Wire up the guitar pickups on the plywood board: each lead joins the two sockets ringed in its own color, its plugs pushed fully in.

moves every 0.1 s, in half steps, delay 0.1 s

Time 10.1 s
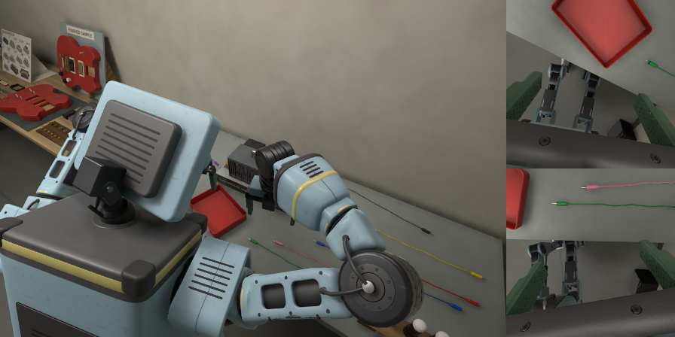C544 R511657356499600500595501470110e545601286 L454659386500600500595500470110e381615411

hold
B497499494
B490496480
B481492462
B473489448
B468488440
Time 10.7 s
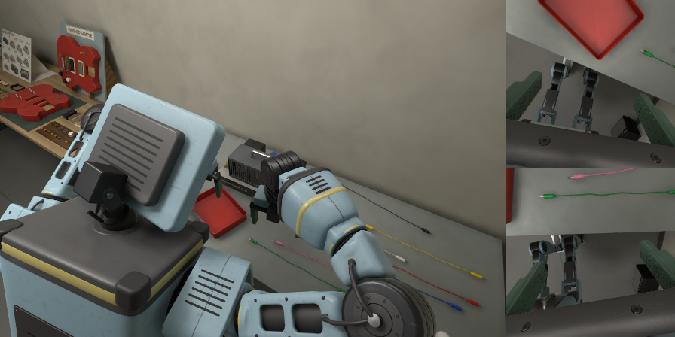C544 R515657343499600500593501463110e544600274 L460659378500600500593500463110e387615409

B468489441
B473490448
B481492462
B491496481
hold
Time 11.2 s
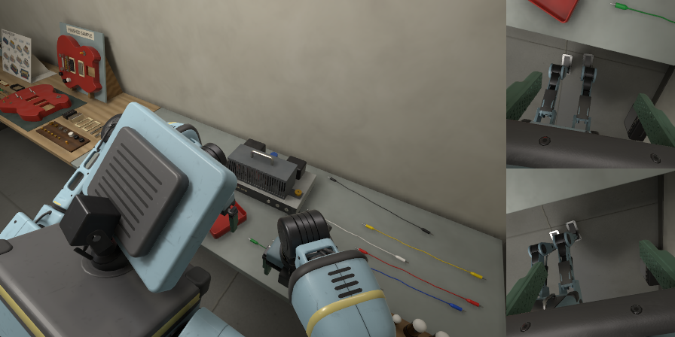C544 R521656307499600501584501446110e536601233 L473658352500600500584501446110e409615396

hold
hold
hold
hold
hold
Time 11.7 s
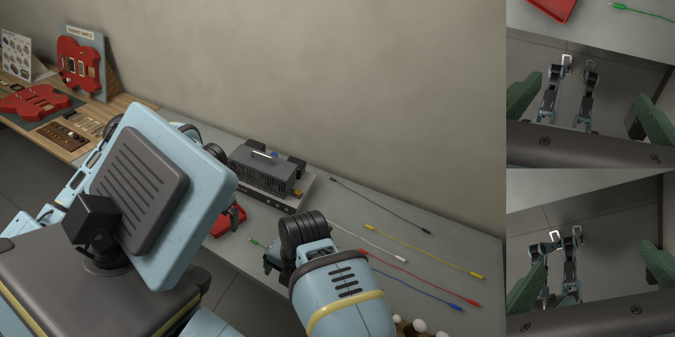C544 R521657308499600500584501446110e536601232 L473658353500600500584500446110e409615396

hold
hold
hold
R500498500 L500496500
R500486500e494484497 L500484500e510512505
R499466499501500499500e489464494 L499466499501500499500e515512505
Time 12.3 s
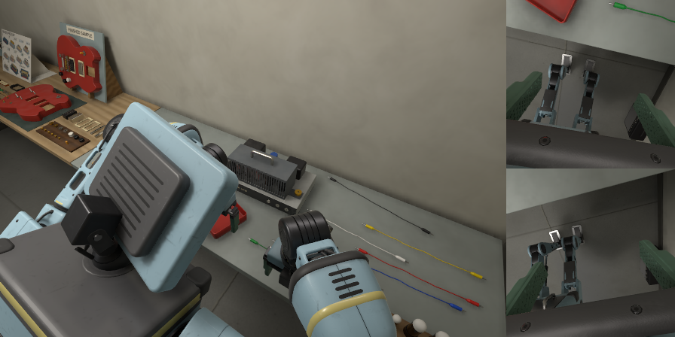C544 R521656308499600500584501446110e535600232 L473658353500600500584500446110e409615396

R499450499e488450492 L499452499e514500501
R499448499e489446494 L499448499e512488495
R499454499500500500500e490448495 L500456500e507482493
R500460500e492448497 L500462500e503478492
R501466501e493448501 L500466500e500480492
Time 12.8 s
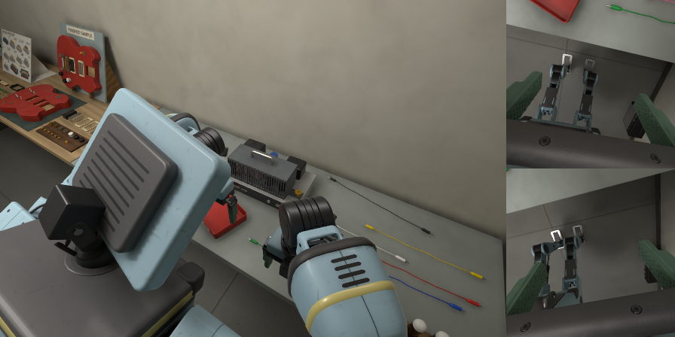C544 R521644308500600501584501446110e532588231 L473646353500600501584500446110e412614395

R501476504499500501500e496448504 L501476501e500486492
R501494504e501468507 L501496504499500501500e502502496
R501504501499500501500 L501506504e503512500
Le501506501
hold
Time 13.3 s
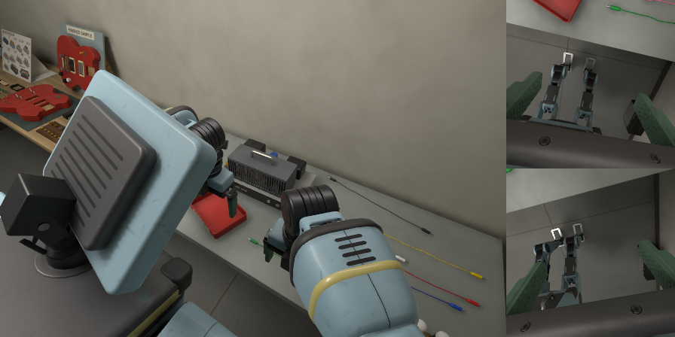C544 R521640308500600500584501446110e532578232 L473642353500600500584500446110e412613394

hold
R507498502506508503460 L497500476482492498460e486498508
R520500504511520509460 L493502452459484497460e471494516
R531504504516530515460 L490490427436474499460e464516526
R535508503518538519471 L489474412421464500464e466550531
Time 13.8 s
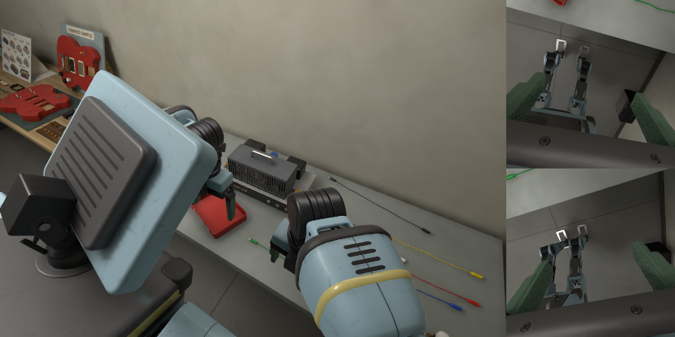C544 R523640308497600504580505441089e533581229 L472642348501599486587492452096e409612396

R538510506519542523500 L490452413412456505500e466568531
R538512508519542523500 L493436428413454512500
R536516510517540525500 L498420445413452518500
R534522513516540529500 L504412461414452522500
R532526517516538532500 L512406483417452528500
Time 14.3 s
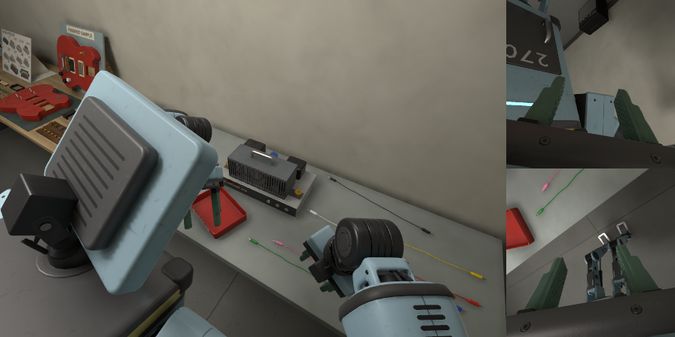C544 R533643310481595525550531419060e539598219 L470629328514564424598481502060e401627403

R529528522514538533500e515564484 L518404505418452532500
R523532528512536533500 L523410525420454534500
R519536532510534534500 L527416543419454537500e449530512
R510542540508532539500 L530426565419456539500e443520512
R505544550506530541500 L532440579421456541500e440510512
